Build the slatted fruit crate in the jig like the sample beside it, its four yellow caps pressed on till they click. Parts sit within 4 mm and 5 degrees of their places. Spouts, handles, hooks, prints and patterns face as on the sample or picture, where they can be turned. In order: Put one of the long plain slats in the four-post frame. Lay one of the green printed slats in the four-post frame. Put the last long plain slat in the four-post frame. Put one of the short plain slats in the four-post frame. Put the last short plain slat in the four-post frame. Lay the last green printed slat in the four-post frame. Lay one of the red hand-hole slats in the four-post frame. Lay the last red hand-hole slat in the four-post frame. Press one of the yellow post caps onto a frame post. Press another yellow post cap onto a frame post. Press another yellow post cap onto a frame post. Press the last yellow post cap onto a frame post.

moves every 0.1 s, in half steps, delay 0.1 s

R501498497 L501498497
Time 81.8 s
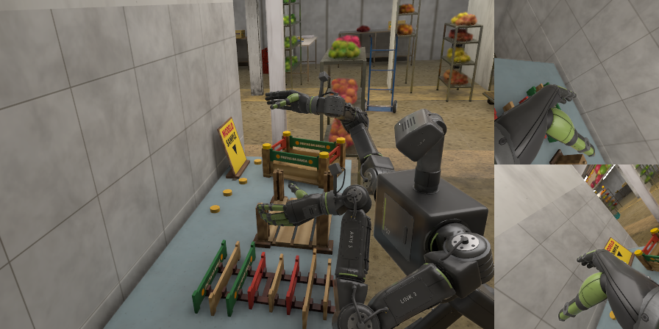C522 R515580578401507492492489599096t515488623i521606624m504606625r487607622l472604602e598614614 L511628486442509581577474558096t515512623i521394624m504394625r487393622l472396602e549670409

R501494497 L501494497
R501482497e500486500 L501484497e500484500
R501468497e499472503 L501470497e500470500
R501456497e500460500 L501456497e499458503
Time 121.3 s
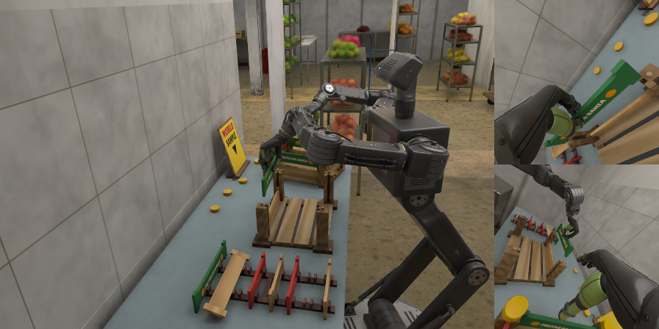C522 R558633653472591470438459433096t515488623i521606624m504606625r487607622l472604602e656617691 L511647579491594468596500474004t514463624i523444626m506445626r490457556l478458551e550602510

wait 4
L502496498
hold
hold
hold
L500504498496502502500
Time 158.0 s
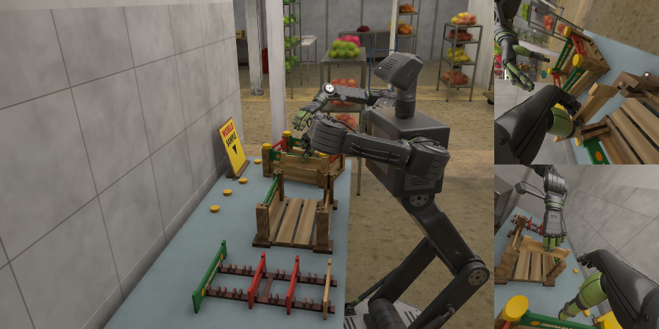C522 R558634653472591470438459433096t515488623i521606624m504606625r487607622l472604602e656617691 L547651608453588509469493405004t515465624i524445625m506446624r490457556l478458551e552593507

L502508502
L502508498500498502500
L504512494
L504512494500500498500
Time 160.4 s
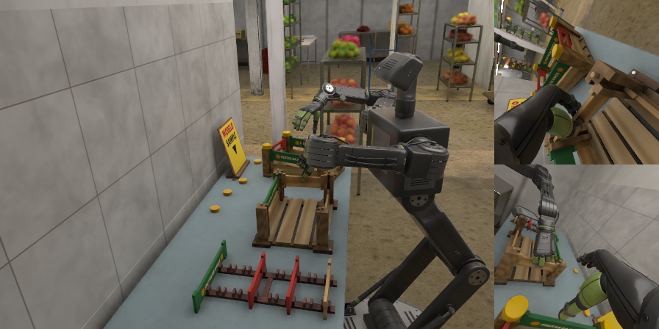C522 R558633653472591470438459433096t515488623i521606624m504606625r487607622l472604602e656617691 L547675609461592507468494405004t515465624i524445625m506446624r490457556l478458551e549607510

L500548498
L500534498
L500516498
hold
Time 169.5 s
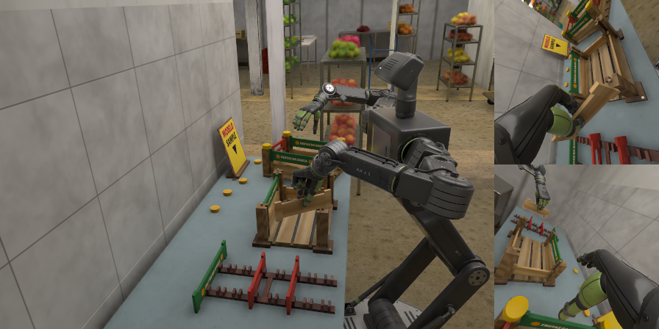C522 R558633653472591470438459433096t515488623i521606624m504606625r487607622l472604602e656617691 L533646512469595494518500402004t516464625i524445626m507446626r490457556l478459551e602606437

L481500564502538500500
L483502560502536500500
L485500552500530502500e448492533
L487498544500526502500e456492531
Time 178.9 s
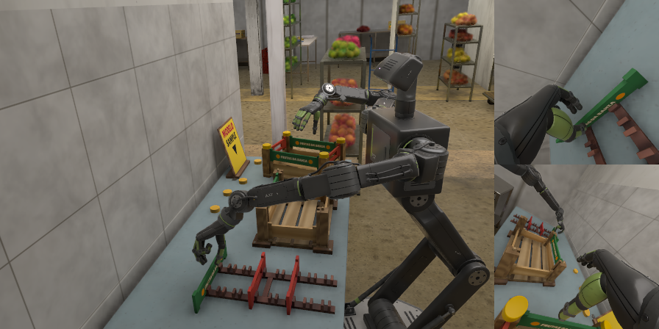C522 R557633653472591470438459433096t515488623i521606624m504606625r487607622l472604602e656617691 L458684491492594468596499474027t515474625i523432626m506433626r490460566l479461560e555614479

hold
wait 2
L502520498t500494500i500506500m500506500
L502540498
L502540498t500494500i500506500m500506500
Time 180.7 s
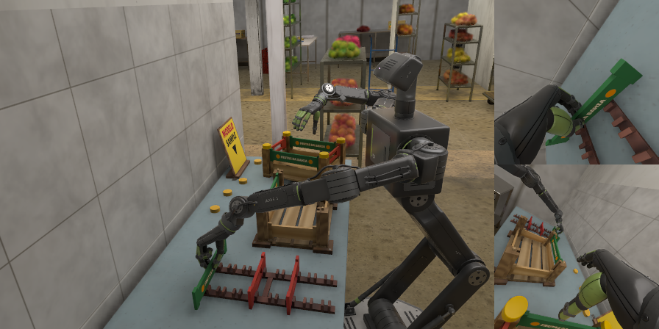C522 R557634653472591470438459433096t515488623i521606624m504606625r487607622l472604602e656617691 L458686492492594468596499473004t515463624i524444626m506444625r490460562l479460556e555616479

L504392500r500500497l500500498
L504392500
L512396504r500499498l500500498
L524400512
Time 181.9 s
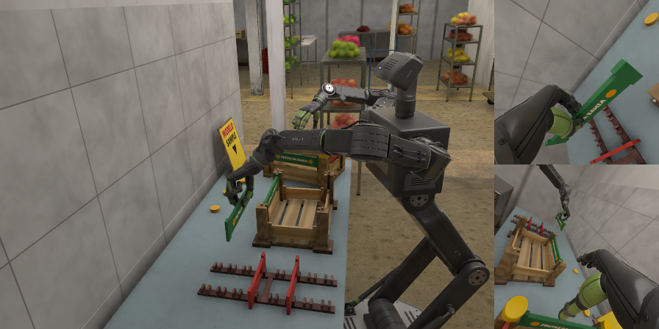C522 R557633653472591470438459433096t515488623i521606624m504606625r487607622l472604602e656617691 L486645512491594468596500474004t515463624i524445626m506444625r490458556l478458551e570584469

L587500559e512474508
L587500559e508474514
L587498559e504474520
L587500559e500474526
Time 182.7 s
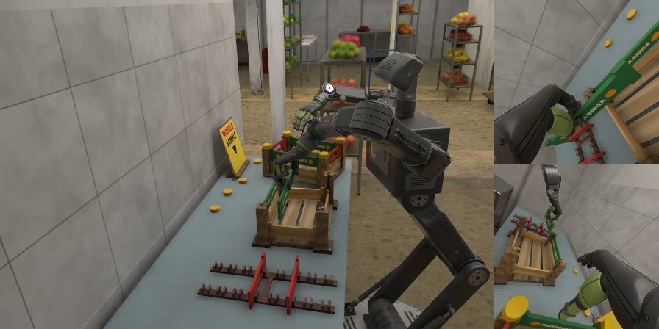C522 R558634653472591470438459433096t515488623i521606624m504606625r487607622l472604602e656617691 L524645539491594469596501474004t515463624i524445626m506445625r490458556l478458551e572573477

L587500557e495472562
L585500557e495472570
L581502555e497474574
L577502551e501478576
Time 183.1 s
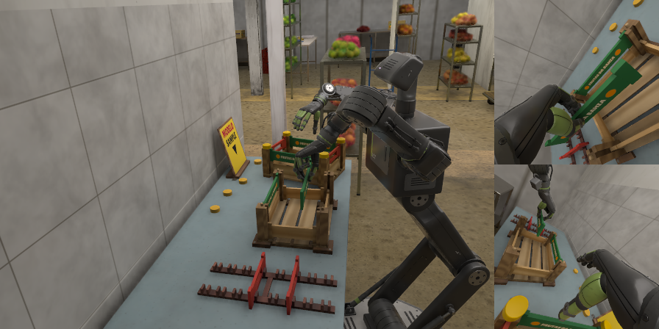C522 R558633653472591470438459433096t515488623i521606624m504606625r487607622l472604602e656617691 L543645553491595469596501474004t515463624i524445626m506445625r490458556l478458551e571566491

L565500543
L554500535
L538500523
L522500512
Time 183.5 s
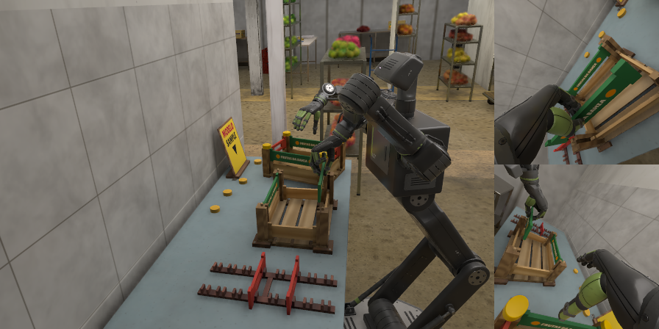C522 R558634653472591470438459433096t515488623i521606624m504606625r487607622l472604602e656617691 L558646563491595469596500474004t515463624i524445626m506445625r490458556l478458551e572562505

L510500506
L504498502
hold
hold
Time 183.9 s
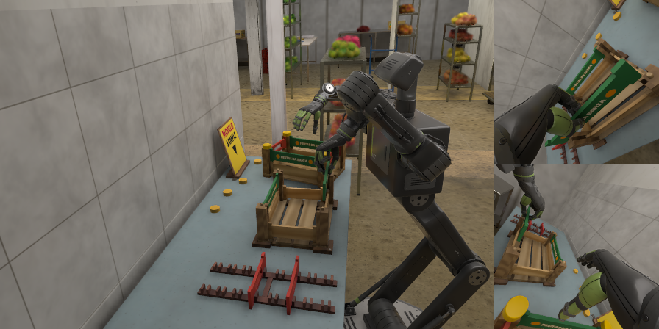C522 R558633653472591470438459433096t515488623i521606624m504606625r487607622l472604602e656617691 L562646566491595469596500474004t515463624i524445626m506445625r490458556l478458551e572561509

hold
L498506498494502500500
L498514498488502500500
L500518500488502502500
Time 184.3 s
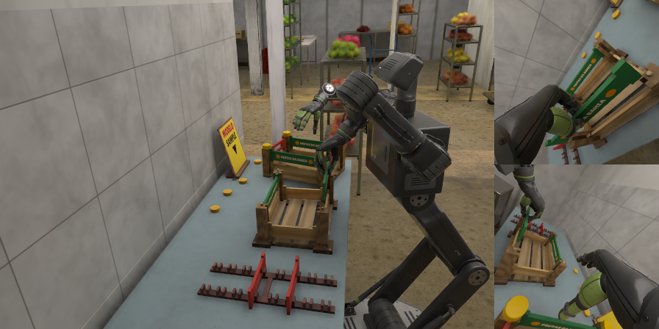C522 R558633653472591470438459433096t515488623i521606624m504606625r487607622l472604602e656617691 L562647566491594466596499473004t515463624i524445626m506445625r490458556l478458551e572562510

L500520500492502502500e486516528
L500518500e478524514
L500514498e480524508
L498510496500498500500i498511495m500507497r500499500e482520506
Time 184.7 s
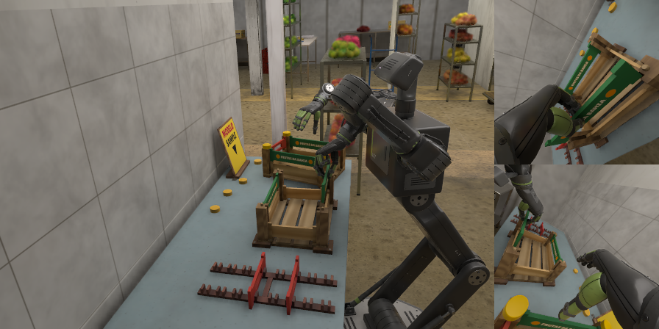C522 R558634653472591470438459433096t515488623i521606624m504606625r487607622l472604602e656617691 L561651566490592461596499472004t515463624i524445626m506445625r490458556l478458551e569565515

L496506498500496500500e484520506
L500510500e484522506
L504512500e484522508
L504510500502500500500e482522504
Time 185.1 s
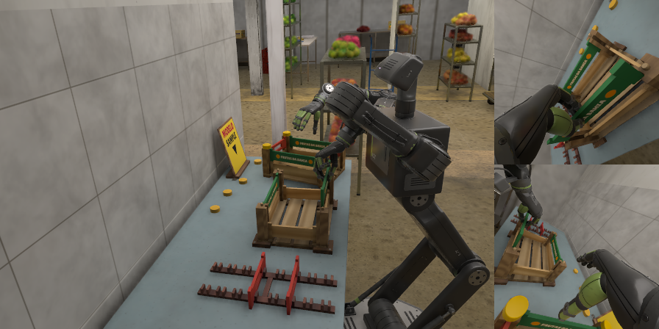C522 R558634653472591470438459433096t515488623i521606624m504606625r487607622l472604602e656617691 L561654566491592461596498474004t515463624i524445625m507444625r490457556l478458551e565569515

L502508502504502500500e482524500
L498508500504502500500e482524494
L498506500504502498500e486522492
L500504500504502498500e490514490
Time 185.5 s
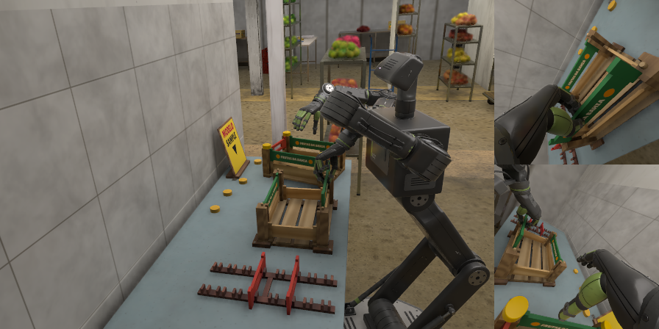C522 R558633652472591470438459433096t515488623i521606624m504606625r487607622l472604602e656617691 L561656566491593463596499473004t515463624i524445625m507444625r490457556l478458551e561574515

L500504498506500500500
L502506496506500500500
L500506496504500498500
L500502496
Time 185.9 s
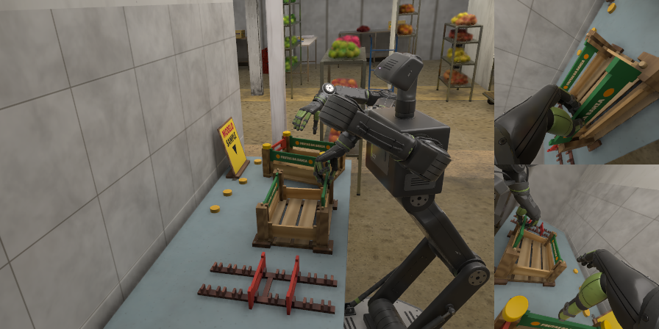C522 R558633653472591470438459433096t515488623i521606624m504606625r487607622l472604602e656617691 L561657566491594467596499473004t515463624i524445625m507444625r490457556l478458551e560577512

hold
hold
L502482498t504483494i497511496m499508497
L502468498
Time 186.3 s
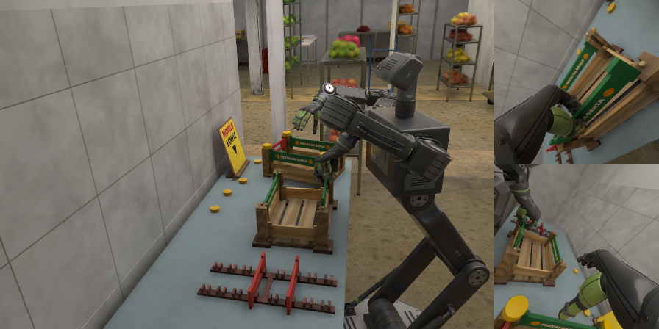C522 R558634653472591470438459433096t515488623i521606624m504606625r487607622l472604602e656617691 L561657566492594467596498473004t516463624i524445625m507444625r490457556l478458551e560577512

L500464498
L500468498
L500476498
L500488498
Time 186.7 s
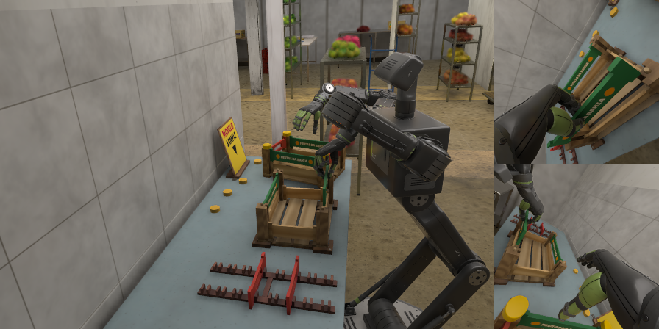C522 R558633653472591470438459433096t515488623i521606624m504606625r487607622l472604602e656617691 L561650566492594467596499473004t516463624i524445626m507445626r490457556l478458551e562574509

L500494498
hold
hold
hold
L502494498492504504500
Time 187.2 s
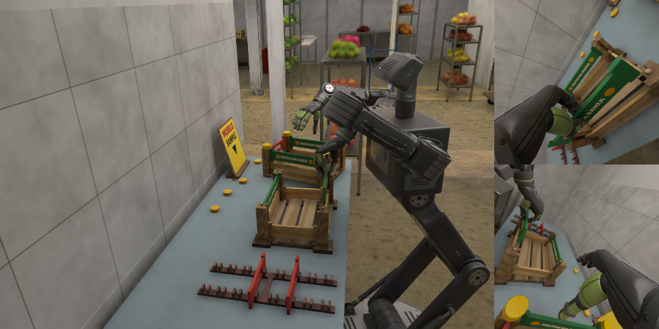C522 R558633653472591470438459433096t515488623i521606624m504606625r487607622l472604602e656617691 L561649566492594467596499473004t516463624i524445626m507445626r490457556l478458551e562573508

L502492500486506508500
L502502502488504506500
L502514502492500502500e490514528
L502516500496500500500e482526518
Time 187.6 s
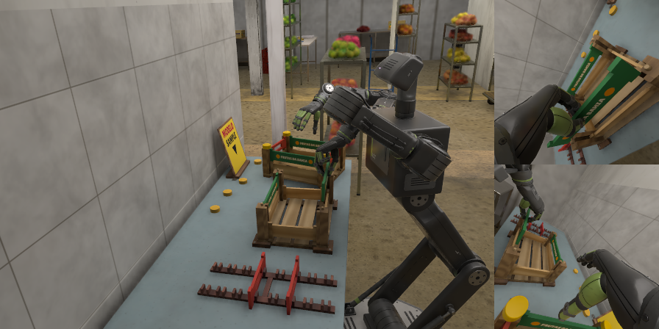C522 R558633653472591470438459433096t515488623i521606624m504606625r487607622l472604602e656617691 L561648566488591460595500470004t516463624i524445626m507445626r490457556l478458551e563572513

L500514496e486524510
L496510496500498500500e490516506
L496508498e494512508
L500510500e494514510
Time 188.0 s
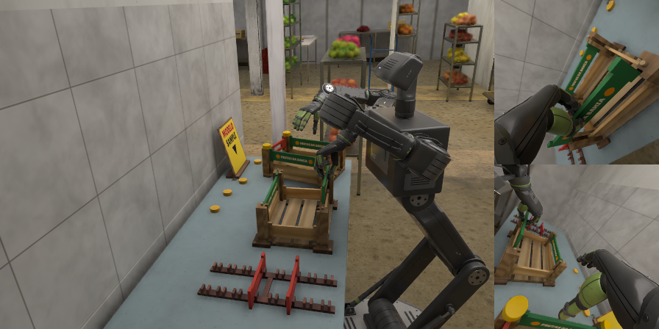C522 R558633653472591470438459433096t515488623i521606624m504606625r487607622l472604602e656617691 L561652566488590458596499471004t516463624i524445626m507445626r490457556l478458551e560577515

L504512500e490520510
L504512500502500500500e486526506
L502510502504500500500e486526502
L500506500504502500500
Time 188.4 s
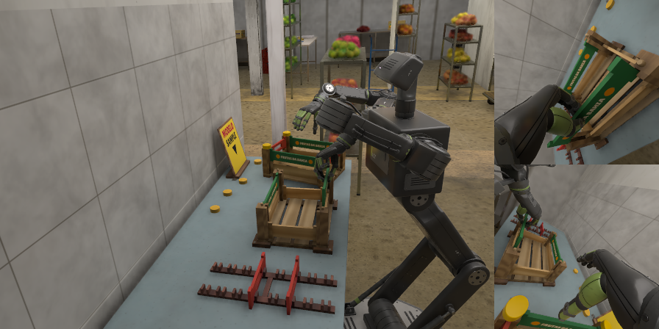C522 R558633653472591470438459433096t515488623i521606624m504606625r487607622l472604602e656617691 L562654567488590459596499471004t516463624i524445626m507445626r490457556l478458551e558581516

L498504498504502498500
L500504498504502498500
L500504496506500500500
L500504494506498500500e500498494
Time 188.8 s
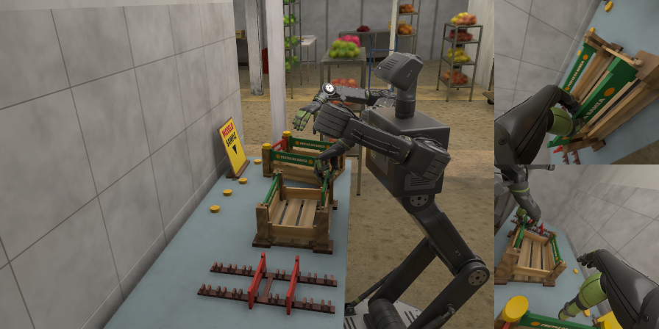C522 R558633653472591470438459433096t515488623i521606624m504606625r487607622l472604602e656617691 L561656567489592461595499470004t516463624i524445626m507445626r490457556l478458551e556583514

L500506494504498498500e504490496
hold
hold
hold
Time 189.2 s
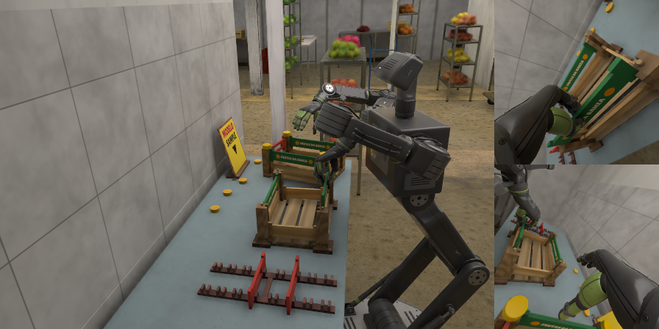C522 R558634653472591470438459433096t515488623i521606624m504606625r487607622l472604602e656617691 L561657566489593464596500471004t516463624i524445626m507445626r490457556l478458551e557582513

L500512496e490522504
L500526496e480546506
L500538496e476560508
L500544498e476566510
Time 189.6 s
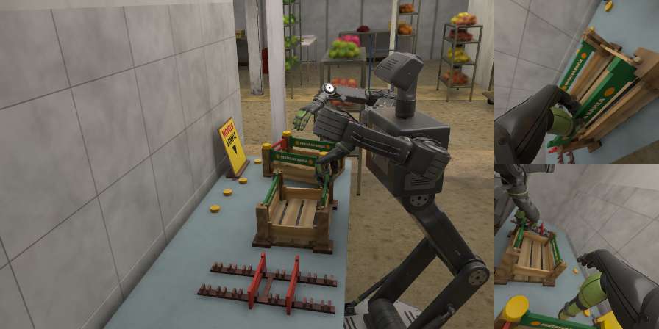C522 R558633653472591470438459433096t515488623i521606624m504606625r487607622l472604602e656617691 L561660566490593464596500471004t516463624i524445626m507445626r490457556l478458551e554587513

L500540498e480564508
L500532498e486556506
L500518498e492534502
hold
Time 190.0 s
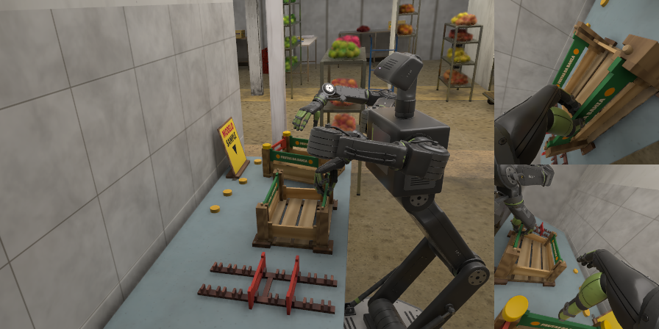C522 R558634653472591470438459433096t515488623i521606624m504606625r487607622l472604602e656617691 L561669566490593464596499471004t516463624i524445626m507445626r490457556l478458551e550601514

hold
hold
Lt502488496i498508497m499506497e498508500
L500496498t501496499i499503499m500502499e496516498
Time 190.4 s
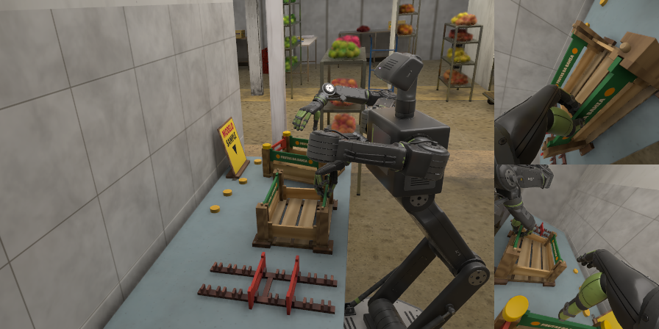C522 R558633653472591470438459433096t515488623i521606624m504606625r487607622l472604602e656617691 L561670566489593464596500471004t516463624i524445626m507445626r490457556l478458551e550602514

Lt500501500i500499500m500499500
L500494498t500503500i500497500m500497500
L502474498t500504500i500495500m500495500
L500448496t500511499i500488499m500488499r500501502l501502502e510452492
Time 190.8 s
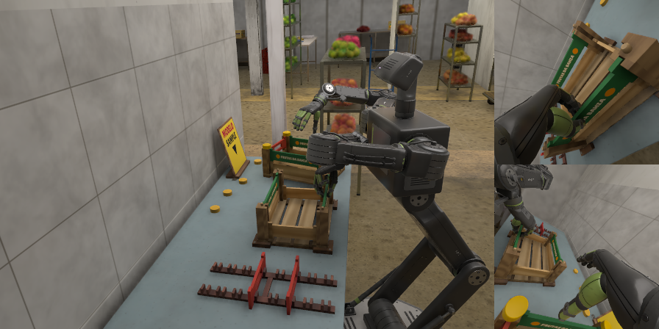C522 R558634653472591470438459433096t515488623i521606624m504606625r487607622l472604602e656617691 L561669566490593464596500471008t516466625i524443626m507443626r490457556l478458551e549604514

L492426486t499508500i500490500m500490500r500502506l500501503e524408474
L482416472t499505500i500494500r500501504l500501504e539390449
L465438450504500500500t499500500r500501503l500501503e535430414
L447468429r500500502l501503504e524482386
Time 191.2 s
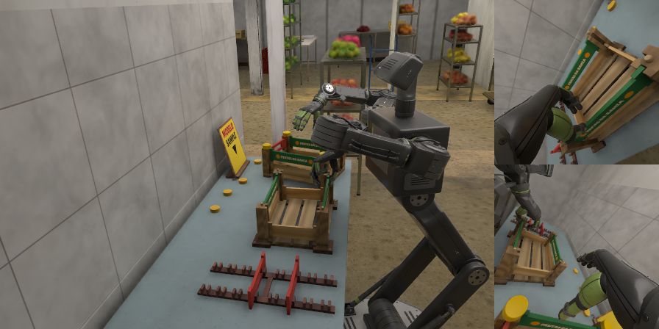C522 R558634653472591470438459433096t515488623i521606624m504606625r487607622l472604602e656617691 L559655563489593464596500471027t515475625i524432626m507433626r490459561l478459554e555587507

L435488417504500498500l501502503e524514378
L433496415504498498500r500500502l501501504e532522382
L433500415504498500500r500500502l500500502e540526391
L435498417504500500500r500500502e541538399
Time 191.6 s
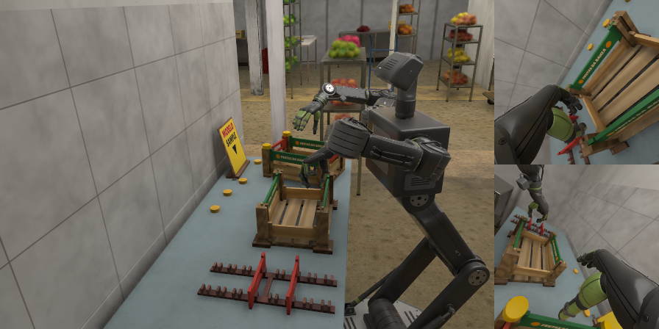C522 R558633652472591470438459433096t515488623i521606624m504606625r487607622l472604602e656617691 L546651546491594467596500472027t515474624i524433626m507432626r490459563l479461558e561587481

L437498417504500500500r500500502e545544407
L437500417504498500500e549536421
L435500415r500501501
L435498415504500500500
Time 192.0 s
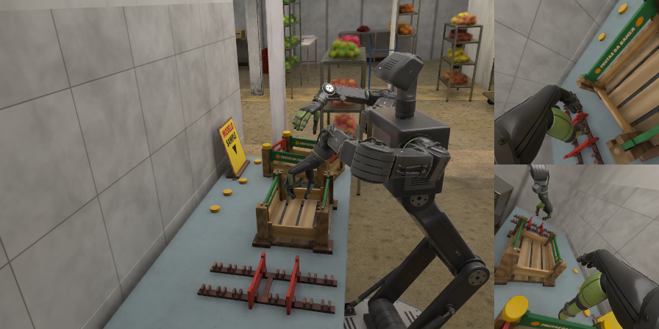C522 R558633653472591470438459433096t515488623i521606624m504606625r487607622l472604602e656617691 L529651526492595470596500473026t515474624i524433626m507432626r490459565l479462559e574597456

L437500417504500498500
L437500417504500500500
L435500415504500500500
L435504415504498500500e526512478
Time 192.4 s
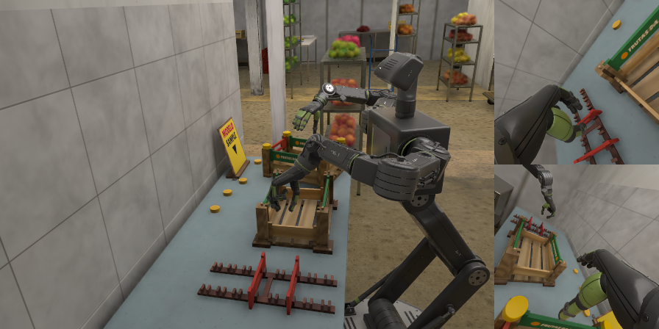C522 R558633653472591470438459433096t515488623i521606624m504606625r487607622l472604602e656617691 L517651510493596472596499473026t515474624i524433626m507432626r490460566l479462559e581602449

L437516419
L439528423502500500500
L447550433504500500500
L457568445
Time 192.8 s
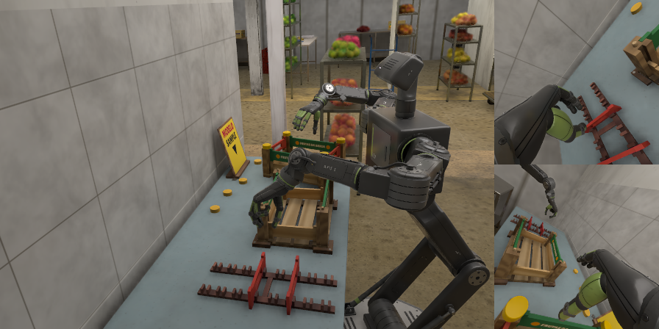C522 R558633653472591470438459433096t515488623i521606624m504606625r487607622l472604602e656617691 L501657490494597475596499474026t515474624i524433626m507432626r490460566l479462559e585608445

L471580462502498502500
L480582476
L490574490e492520504
L498562498e490516506
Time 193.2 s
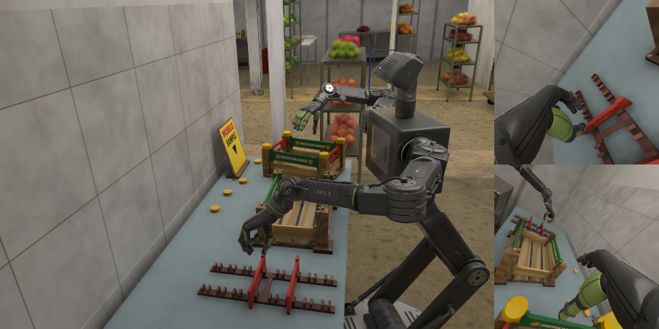C522 R557633652472591470438459433096t515488623i521606624m504606625r487607622l472604602e656617691 L495672482494597476597499474026t515474624i524433626m507432626r490460566l479462559e584614445

L500540500
L502524498
L502510498
L502504500
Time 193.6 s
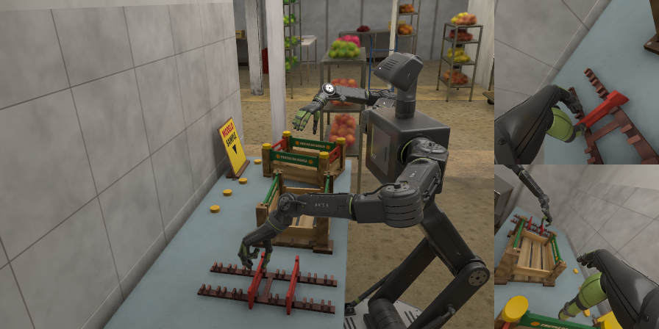C522 R557633653472591470438459433096t515488623i521606624m504606625r487607622l472604602e656617691 L495683482494597476597500474026t515474624i524433626m507432626r490460566l479462559e583616445

L502500500
hold
hold
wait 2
L500516498502500498500t500495500i500506500m500506500
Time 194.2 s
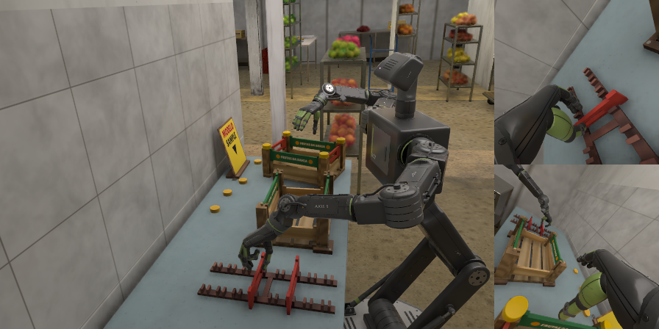C522 R558633653472591470438459433096t515488623i521606624m504606625r487607622l472604602e656617691 L495684482494597476597500474026t515474624i524433626m507432626r490460566l479462559e583617445

L498532498502502496500
L498530500i500506499m500506499
L500520500t500496500i500506499m500506499
Lt500496500i500505500m500506500
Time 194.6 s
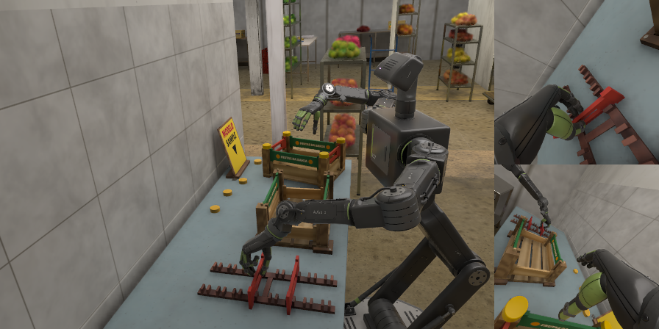C522 R557633653472591470438459433096t515488623i521606624m504606625r487607622l472604602e656617691 L494689482495597477596498473015t515469624i524439625m507438625r490460566l479462559e582619446

L502502500t500496500
Lt500496500i500504500m499505500
Lt500496500i500505500m499506500
L502498498t500501500i500506500m500501500
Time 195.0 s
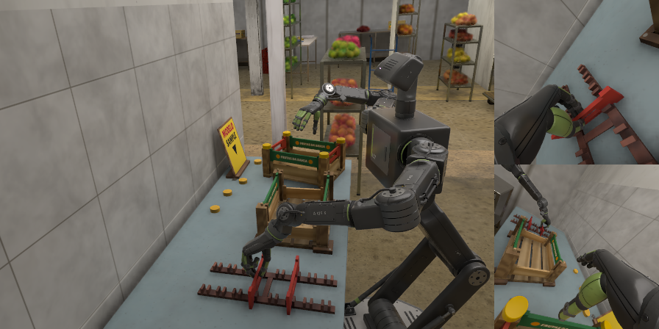C522 R558633653472591470438459433096t515488623i521606624m504606625r487607622l472604602e656617691 L494690482495597477596498473007t515466625i524444626m506444626r490460566l479462559e581620446

Lt501494498i499502499m500502498
Lt501486496i498503498m500504497r500500498l501499498
Lt502481493i498505496m499507496r500500497
L502484500t502483494i498507497l501499497
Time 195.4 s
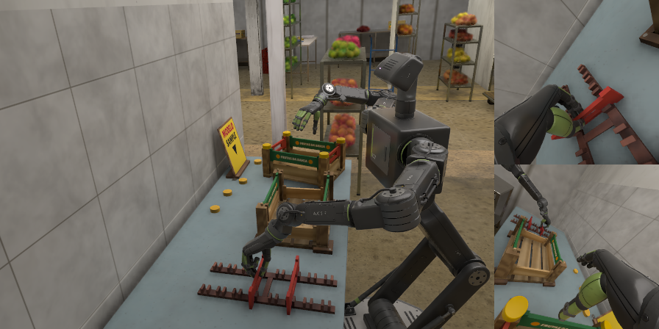C522 R557633653472591470438459433096t515488623i521606624m504606625r487607622l472604602e656617691 L495690482495597477596498473005t515464624i524445626m506445625r490460565l479461558e582620446

L502460500i499509497m499508496r500500497
L502432500r500500497l500500498
L502410500t501485495r500500497l500500498
L502396498500506500500e512460494
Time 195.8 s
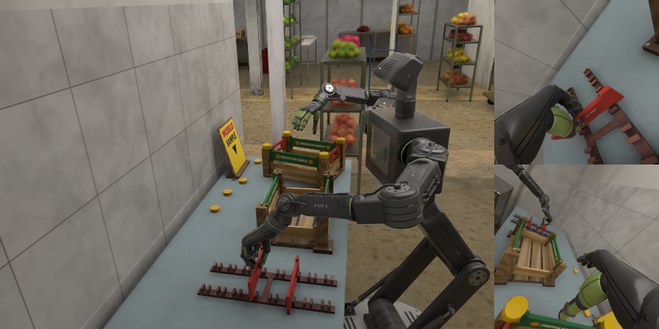C522 R557633653472591470438459433096t515488623i521606624m504606625r487607622l472604602e656617691 L495680482495597477596498473004t515464624i524445626m506445625r490460561l479460555e583617445

L504392498500518500500r500500497l500499498e514460494
L506394504500530500500e516464494
L508402510500536500500e514470496
L514412524500536500500r499499498l500499498
